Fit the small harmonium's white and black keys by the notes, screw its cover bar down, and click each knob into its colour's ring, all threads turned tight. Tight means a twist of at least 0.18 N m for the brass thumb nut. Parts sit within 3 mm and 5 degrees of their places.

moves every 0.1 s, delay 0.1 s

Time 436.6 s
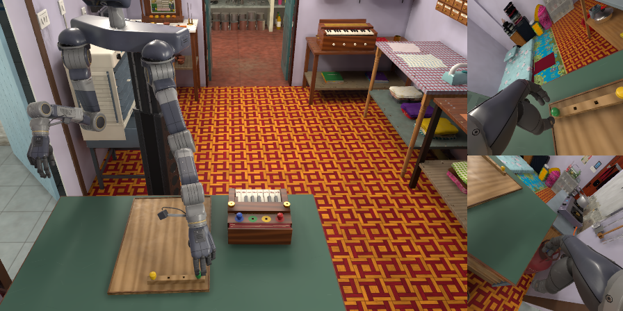C535 R315727553500600500510500400064t515507625i524586625m506586625r490540566l478539559e336719636 L470749449500600500474500597032t515477624i523430625m506430625r490460566l479461559e450697552

L499509502
L499510501
L499510501
L499507501
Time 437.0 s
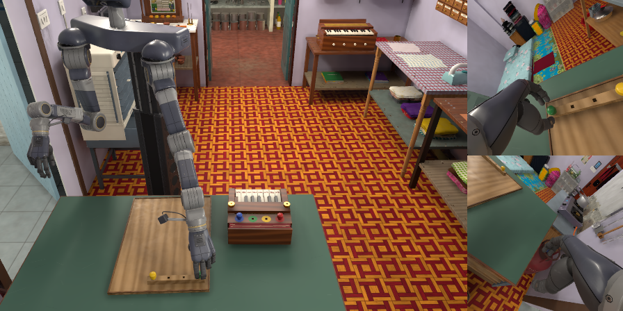C535 R315727553500600500510500400064t515507625i524586625m506586625r490540566l478539559e336719636 L469754449500600500474500597032t515477624i523430625m506430625r490460566l479461559e449697551

L500505501
L500502502
hold
hold
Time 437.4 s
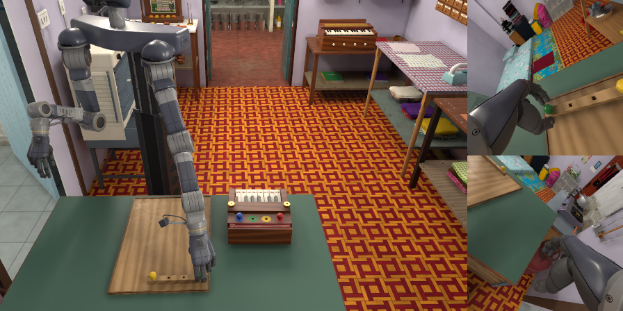C535 R315727553500600500510500400064t515507625i524586625m506586625r490540566l478539559e336719636 L470757449500600500474500597032t515477624i523430625m506430625r490460566l479461559e449697551

hold
L499499501t500495500i500504500m500505500
hold
Li500504500m500505500
Lt500496500i500504500m500505500
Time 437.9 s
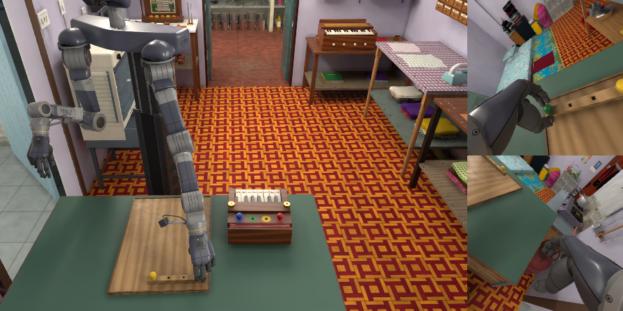C535 R315727553500600500510500400064t515507625i524586625m506586625r490540566l478539559e336719636 L469757449500600500474500597024t515473624i523433625m506434625r490460566l479461559e449697551

Li500504500m500505500
Lt500496500i500504500m500505500
Lt500496500i500504500m500505500
Lt500501500i500504500m501500500
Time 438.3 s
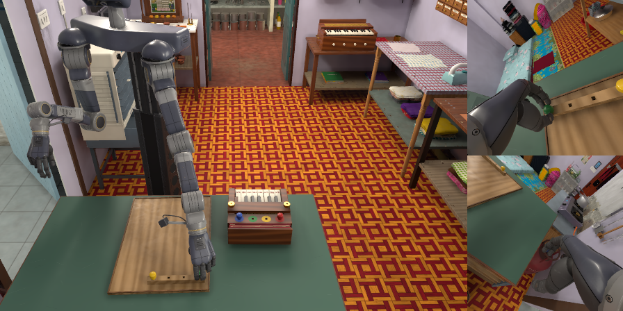C535 R315727553500600500510500400064t515507625i524586625m506586625r490540566l478539559e336719636 L469757449500600500474500597017t515470624i524438625m506439626r490460566l479461559e449697551

Lt500496499i500501500m500502499
Lt501486496i499504498m500506497r500500498l500499498
Lt502479493i499507497m499509496r500500497l501500497
Lt501484495m499508496r500500497l501500497
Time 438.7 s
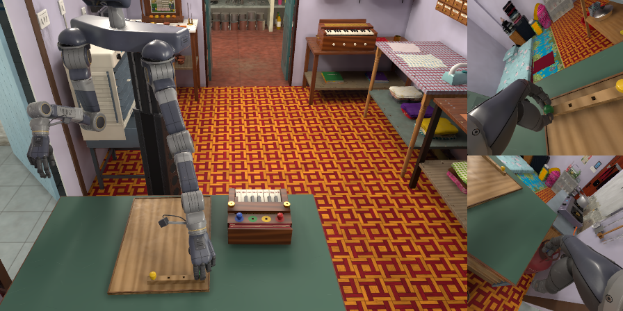C535 R315727553500600500510500400064t515507625i524586625m506586625r490540566l478539559e336719636 L469757449500600500474500597014t515468624i524439625m507440625r490460565l479461558e449697551

L500498501r500500497l501499497
L500496501m500509497r500500497l501500498
L499492501m500508497r500500497l500500498
L499486502r500500497l500500498
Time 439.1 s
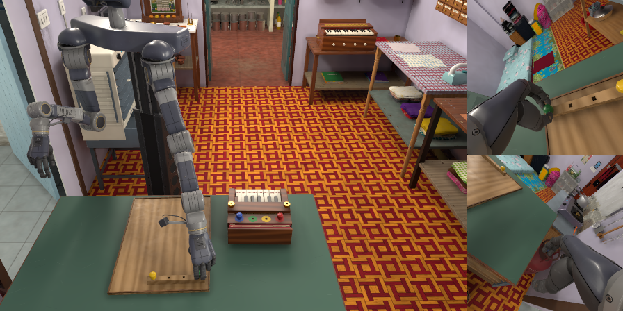C535 R315727553500600500510500400064t515507625i524586625m506586625r490540566l478539559e336719636 L470756449500600500474500597013t515468624i524439625m506440625r490460561l479461555e449697551

L500478503
L502469504r500499497l500499498
L508465511500498500500
L516466521500495500500
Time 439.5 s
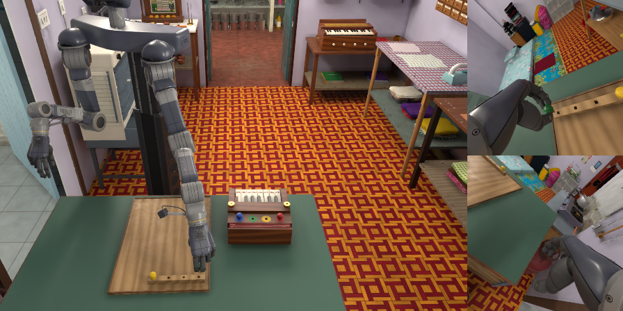C535 R315727553500600500510500400064t515507625i524586625m506586625r490540566l478539559e336719636 L470746450500600500474501596013t515468624i524439625m506440625r490459558l479460552e450698552

L522470529501493500500t501483495i498509498m499509496r499499499l500499499
L526474533501492500500t502481493i498510497m499510495
L528477535500492500500t502479492i498511496m500511494r500499499l500499499
L530481536500492500500m500511495r500498499
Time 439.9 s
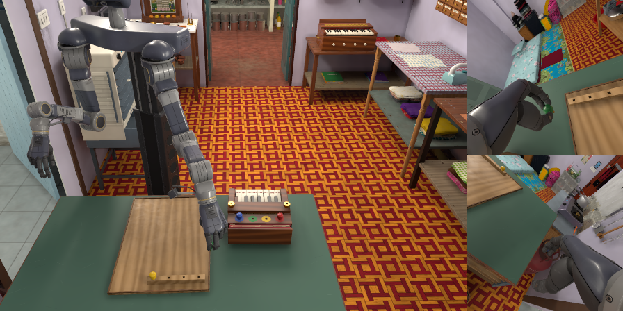C535 R315727553500600500510500400064t515507625i524586625m506586625r490540566l478539559e336719636 L481734462500600500463500593013t516468624i524439625m506440625r490458556l478459551e453702559

L530485537501491500500e508507517
L530489538501491500500
L531492539500491500500
L531496539500491500500
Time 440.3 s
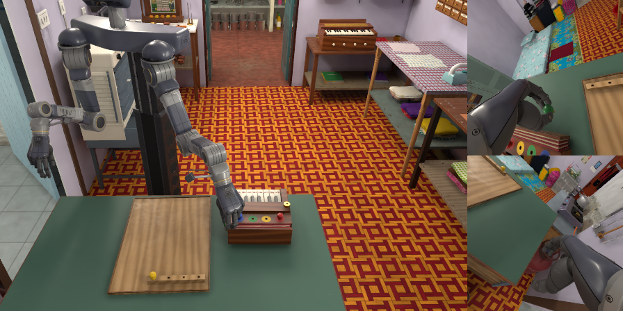C535 R315727553500600500510500400064t515507625i524586625m506586625r490540566l478539559e336719636 L495728478500600500451500587012t516467624i524439625m506440625r490457556l478458551e455706567

L531498539500491500500t501486496i498507498m500508497
L531499539500491500500
L529500537501491500500
L525502531501492500500
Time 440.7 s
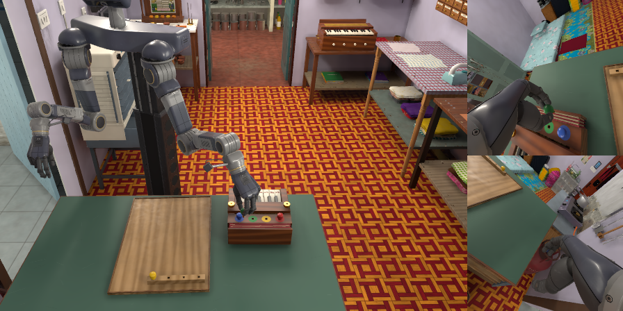C535 R315727553500600500510500400064t515507625i524586625m506586625r490540566l478539559e336719636 L509727494500600500440500580013t515468624i523439625m506440625r490457556l478458551e456709574

L518507523500494500500
L510512514500497500500
L505514508
L501514504
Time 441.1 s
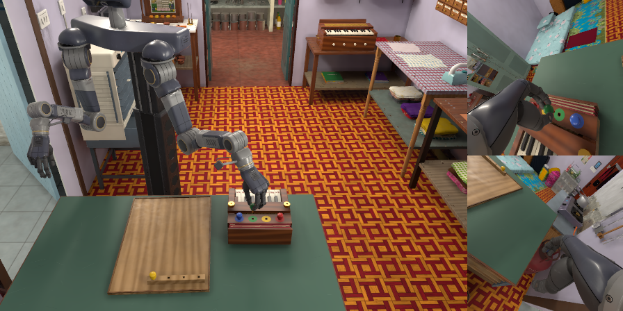C535 R315727553500600500510500400064t515507625i524586625m506586625r490540566l478539559e336719636 L517731502500600500434500575013t515468624i523439625m506440625r490457556l478458551e455711578

L500510502
L499504501500499499500
L499500501
hold
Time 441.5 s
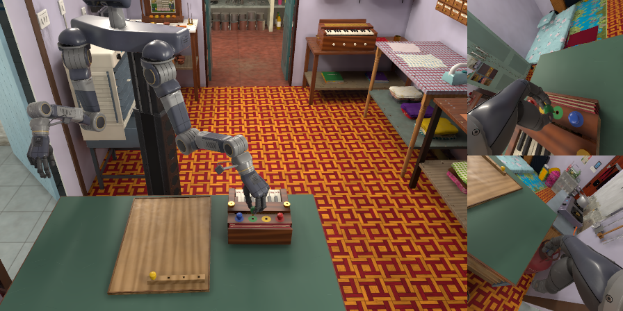C535 R315727553500600500510500400064t515507625i524586625m506586625r490540566l478539559e336719636 L517735503501600500433500574013t515468624i523439625m506440625r490457556l478458551e454712579

hold
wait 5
L500500501499500501500
L500502501498500501500
L500503502
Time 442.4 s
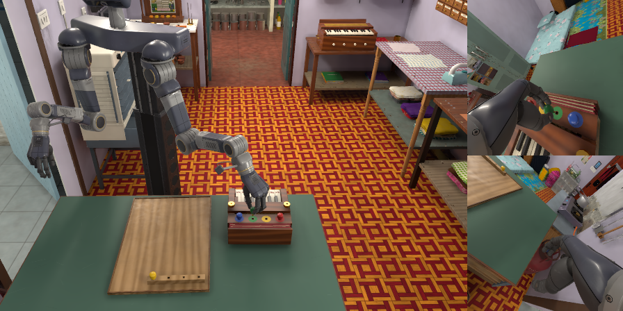C535 R315727553500600500510500400064t515507625i524586625m506586625r490540566l478539559e336719636 L517736502500600500433500574013t515468624i523439625m506440625r490457556l478458551e454712579

L499503502499500500500
L499503502
L499503501499500500500
L500502501
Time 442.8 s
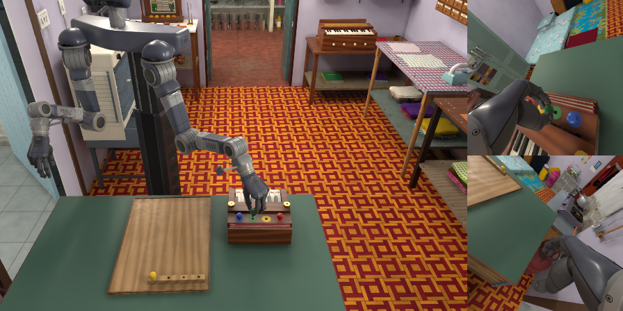C535 R315727553500600500510500400064t515507625i524586625m506586625r490540566l478539559e336719636 L517738503499600498433501574013t515468624i523439625m506440625r490457556l478458551e453712580

L500502501
L500502502
L499502501
L499502501
